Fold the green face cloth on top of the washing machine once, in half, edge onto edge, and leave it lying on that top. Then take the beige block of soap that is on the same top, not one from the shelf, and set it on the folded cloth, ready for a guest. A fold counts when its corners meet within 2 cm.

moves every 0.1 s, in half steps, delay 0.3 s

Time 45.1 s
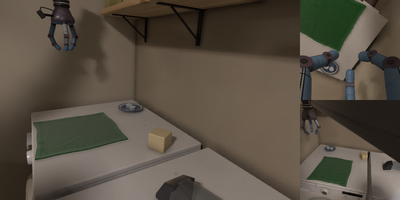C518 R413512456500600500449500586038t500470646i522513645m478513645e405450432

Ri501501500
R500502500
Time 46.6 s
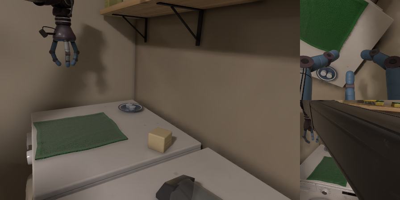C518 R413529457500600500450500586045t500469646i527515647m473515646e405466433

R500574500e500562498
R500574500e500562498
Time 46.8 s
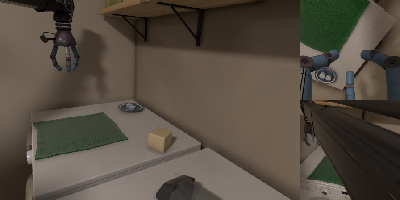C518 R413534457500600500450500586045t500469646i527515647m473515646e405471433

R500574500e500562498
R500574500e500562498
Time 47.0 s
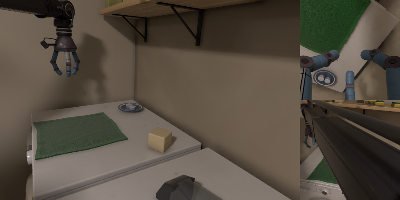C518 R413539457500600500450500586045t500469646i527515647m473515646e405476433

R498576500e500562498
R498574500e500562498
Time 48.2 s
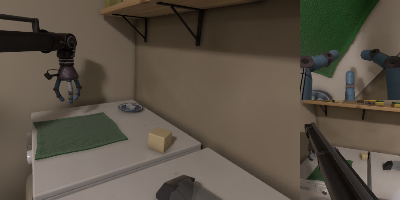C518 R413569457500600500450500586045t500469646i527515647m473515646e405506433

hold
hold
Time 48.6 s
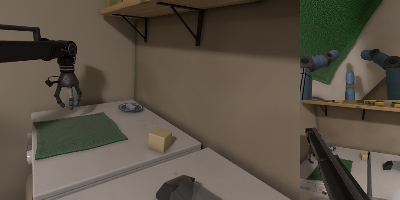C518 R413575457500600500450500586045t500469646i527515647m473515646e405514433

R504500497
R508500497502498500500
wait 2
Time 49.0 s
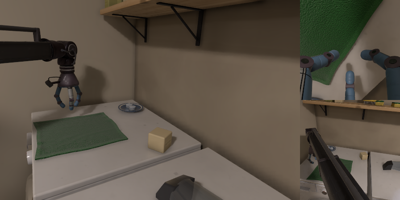C518 R413576457500600500450500586045t500469646i527515647m473515646e405514433

R502500498500500500500
hold
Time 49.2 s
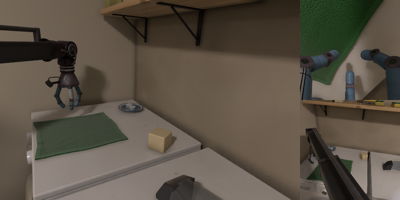C518 R413576456500600500449500586045t500469646i527515647m473515646e405514433

hold
R500500500
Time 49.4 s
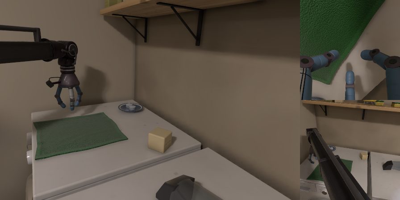C518 R414576456500600500449500586045t500469646i527515647m473515646e405514432

hold
R500510500e500510500
R500526500e500526500
R500546500e500542500
R500560500e500554500
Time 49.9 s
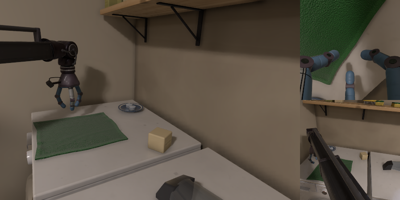C518 R414576456500600500449500586045t500469646i527515647m473515646e406514432

R500564500e500560500
R498556500e500556500
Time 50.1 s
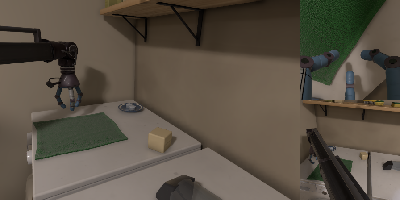C518 R414576456500600500449500586045t500469646i527515647m473515646e406515432

R498540500e500540500
hold
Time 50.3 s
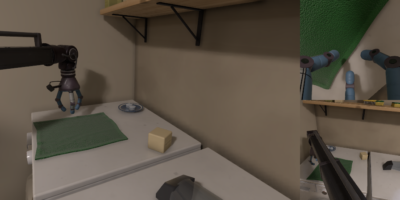C518 R414581456500600500449500586045t500469646i527515647m473515646e406519432

hold
hold
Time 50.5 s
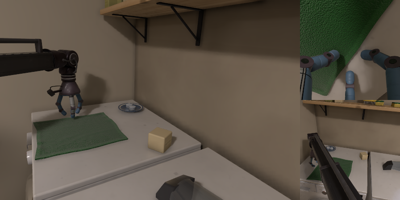C518 R414586456500600500449500586045t500469646i527515647m473515646e406524432

R498502502
Rt500498502
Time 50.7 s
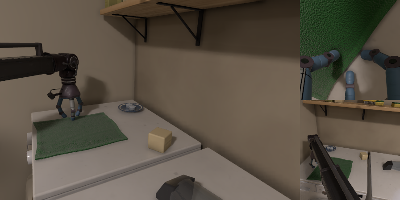C518 R414588456500600500449500586045t500470646i527515647m473515646e406527432

Rt500497502
hold
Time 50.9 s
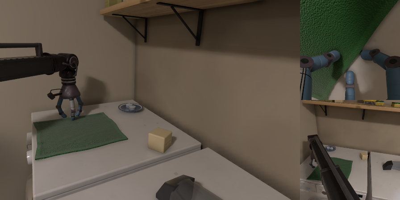C518 R414588456500600500449500586045t500471645i527516646m473515646e406527433

Rt500502501i496498500m504498500
Rt500503501
Rm504498500
R499502504t500497501i496497500m504498500
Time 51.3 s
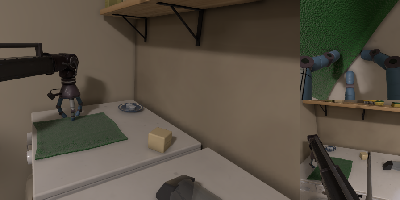C518 R414588456501600499449501586045t500471646i527516646m473515646e405527433

Rm504498500
Rt500497501i496497500m504498500
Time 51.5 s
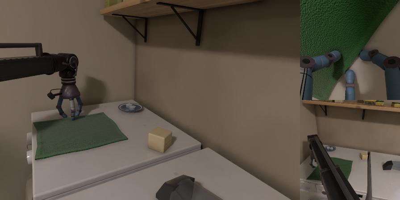C518 R414588456501600499449501586039t500472646i524514646m476514646e405527433

Ri496498500m504498500
Ri496498500m504498500
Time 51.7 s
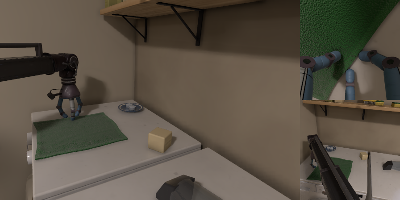C518 R414588456501600499449501586037t500472646i522513646m478513646e405527433

Ri496498500m504497500
Ri496498500m504497500
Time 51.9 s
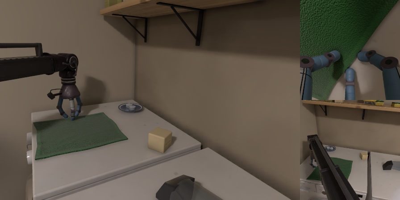C518 R414588456501600499449501586034t500471646i521512646m480512646e405527433

Ri496498500m504497500
Ri496498500m504498500
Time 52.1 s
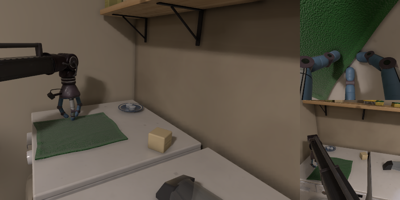C518 R414588456501600499449501586031t500471646i519511646m482511646e405527433

Ri496498500m504498500
Ri496498500m504498500
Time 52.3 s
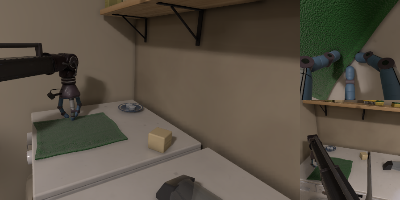C518 R414588456501600499449501586028t500471646i517510646m485509646e405527433

Ri496498500m504497500
Ri496497500m504497500
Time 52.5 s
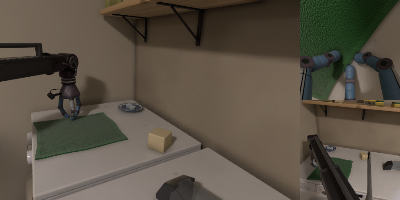C518 R414588456501600499449501586025t500471646i514509646m487508646e405527433

Ri496497500m504497500
Ri496497500m504497500
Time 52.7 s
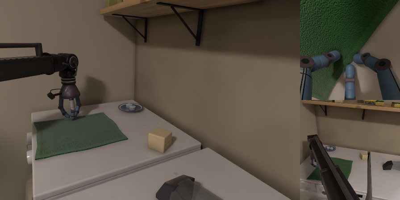C518 R414588456501600499449501586022t500471646i512508646m489507647e405527433

Ri496497500m504498500
Ri496498500m504498500
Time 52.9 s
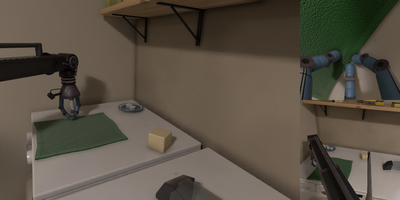C518 R414588456501600499449501586018t500471646i510506647m491505647e405527433

Ri496498500m505498500
Ri495497500m505498500
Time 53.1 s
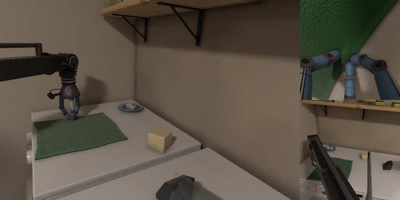C518 R414588456501600499449501586015t500471646i508505647m493504647e405527433

Ri494497500m506497500
Ri494497499m505498499
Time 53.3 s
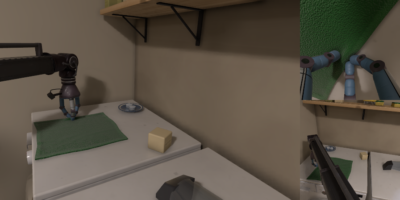C518 R414588456501600500449501586013t500471646i507504647m494503647e405527433

Rt500503500i494498497m506498497
Rt500517494i478489484m522489484
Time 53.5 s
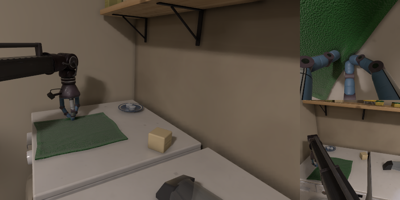C518 R414588456501600500449500586012t500470646i507503648m495502648e405527433

Rt500529486i466482468m535482467
Rt500531483i461480459m540480458
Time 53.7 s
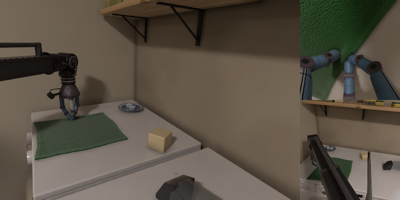C518 R413588456500600500449500586012t500470647i506502648m495500648e405527433

Rt500523486i461482460
R502500498t500523487
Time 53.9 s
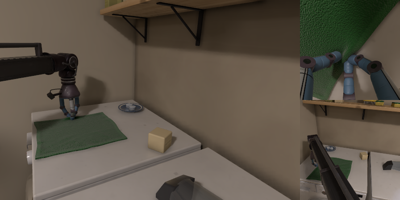C518 R413588456500600500449500586008t500474645i506501647m495500647e405527433

hold
Ri461483461
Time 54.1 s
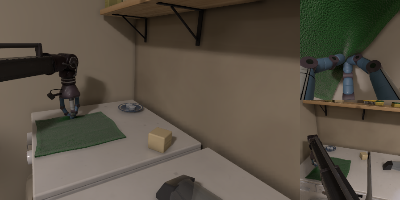C518 R413588456500600501449500586003t500481642i505498646m496497646e405527433

hold
hold
R502498500
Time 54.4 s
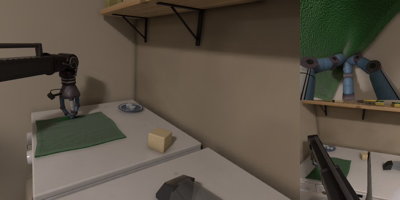C518 R414588456500600501449500586003t500482642i505497646m496497646e405527432

R502490500e502490500
R502478500e502478500
R500472500e500472500
R500476500e500476500
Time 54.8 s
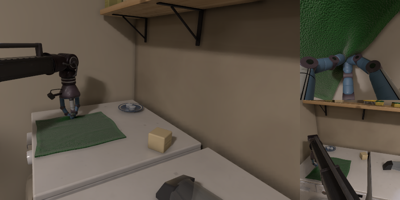C518 R414588456500600500449500586003t500481643i505497646m496497646e405527432

hold
hold
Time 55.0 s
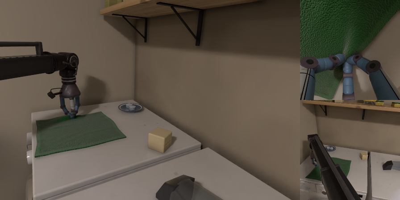C518 R414586456500600500449500586003t500481643i505497646m496497646e406526432

hold
hold
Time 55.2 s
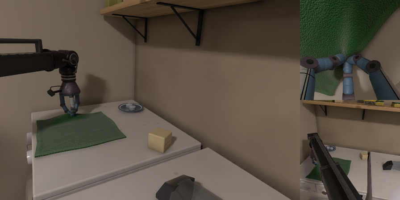C518 R414584456500600500449500586003t500481643i505497646m496497646e406523432

R511500480491500496500
R523498459484500491500
R539496434477500486500
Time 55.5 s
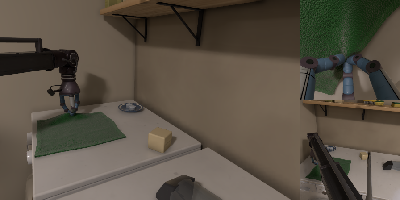C518 R414584456500600500449500586003t500481643i505497646m496497646e406523432

R550494416475500486500
R558494402480500489500
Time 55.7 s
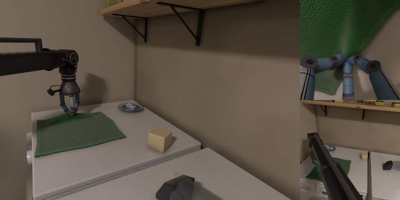C518 R415584455501600498449502586003t500481643i505497646m496497646e406523432

R563496395
R564498391
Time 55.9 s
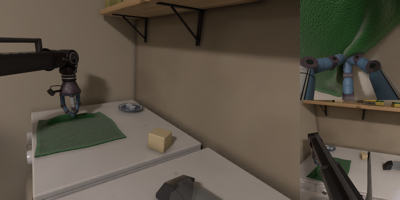C518 R418584450505600492449509586003t500481643i505497646m496497646e406523431

R564498393
R564500393
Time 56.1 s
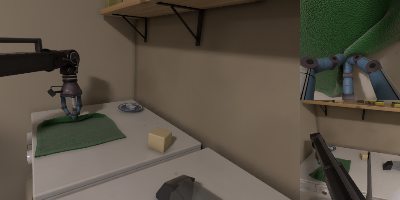C518 R421584444507599488449514585004t500481643i505497646m496497646e408523428

R562500393
R561500398
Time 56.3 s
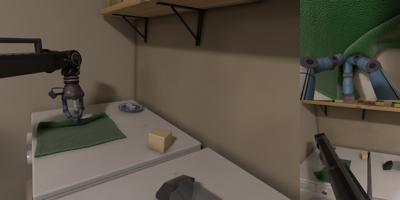C518 R427583433508599486450517585004t500481643i505497646m496497646e412523421

R556500405
R548500418
